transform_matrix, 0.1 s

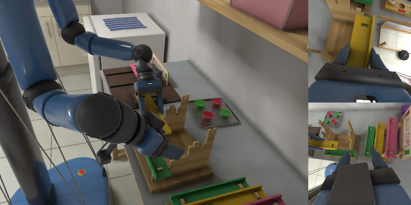R 423 -468 319, 66 29 -70, 41 -91 0, 64. L 445 -169 169, 9 -64 -77, -98 -17 2, 59. Base. Camera 300 -854 738, 17 78 -60, 98 -18 5
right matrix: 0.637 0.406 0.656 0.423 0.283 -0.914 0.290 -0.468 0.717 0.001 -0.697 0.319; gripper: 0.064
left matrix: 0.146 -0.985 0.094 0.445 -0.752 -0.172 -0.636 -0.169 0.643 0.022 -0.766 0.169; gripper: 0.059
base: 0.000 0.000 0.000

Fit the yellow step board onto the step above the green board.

left matrix: 0.139 -0.985 0.102 0.467 -0.756 -0.172 -0.631 -0.213 0.639 0.010 -0.769 0.168; gripper: 0.049
